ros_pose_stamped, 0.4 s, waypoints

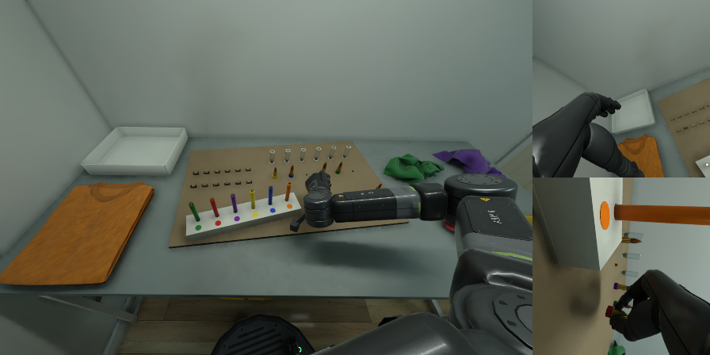R 446 -361 856, 15 -78 -60, 99 14 7, 3, tips 16 33 124, 16 57 126, 7 45 64, -10 42 58, -22 41 52. L 524 152 1372, 0 0 -100, -100 0 0, 96, tips 15 12 123, 21 -106 124, 4 -106 125, -13 -107 122, -28 -104 102. Base. Head -17 44. Camera 95 -25 1372, 66 -21 -73, -29 -96 1
right_pose: {position: {x: 0.4455, y: -0.3610, z: 0.8555}, orientation: {x: 0.598, y: 0.667, z: -0.268, w: 0.356}}
right_gripper: {position: 0.0031}
right_thumb: {thumb_x: 0.0159, thumb_y: 0.0327, thumb_z: 0.1243}
right_index: {index_x: 0.0159, index_y: 0.0567, index_z: 0.1260}
right_middle: {middle_x: 0.0068, middle_y: 0.0449, middle_z: 0.0641}
right_ring: {ring_x: -0.0100, ring_y: 0.0418, ring_z: 0.0577}
right_little: {little_x: -0.0218, little_y: 0.0415, little_z: 0.0520}
left_pose: {position: {x: 0.5244, y: 0.1523, z: 1.3719}, orientation: {x: 0.707, y: -0.707, z: -0.001, w: 0.001}}
left_gripper: {position: 0.0960}
left_thumb: {thumb_x: 0.0150, thumb_y: 0.0120, thumb_z: 0.1231}
left_index: {index_x: 0.0211, index_y: -0.1057, index_z: 0.1242}
left_middle: {middle_x: 0.0040, middle_y: -0.1062, middle_z: 0.1253}
left_ring: {ring_x: -0.0125, ring_y: -0.1069, ring_z: 0.1215}
left_little: {little_x: -0.0281, little_y: -0.1044, little_z: 0.1022}
base: {forward: 0.0000, left: 0.0000, turn_left: 0.000}
head: {pan: -0.298, tilt: 0.763}

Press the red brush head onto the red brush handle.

right_pose: {position: {x: 0.4459, y: -0.3599, z: 0.8536}, orientation: {x: 0.583, y: 0.667, z: -0.282, w: 0.369}}
right_gripper: {position: 0.0000}
right_thumb: {thumb_x: 0.0170, thumb_y: 0.0408, thumb_z: 0.1222}
right_index: {index_x: 0.0172, index_y: 0.0493, index_z: 0.1229}
right_middle: {middle_x: 0.0068, middle_y: 0.0448, middle_z: 0.0639}
right_ring: {ring_x: -0.0105, ring_y: 0.0413, ring_z: 0.0583}
right_little: {little_x: -0.0215, little_y: 0.0415, little_z: 0.0519}
left_pose: {position: {x: 0.5240, y: 0.1523, z: 1.3721}, orientation: {x: 0.707, y: -0.707, z: -0.001, w: 0.001}}
base: {forward: 0.0001, left: 0.0001, turn_left: 0.000}
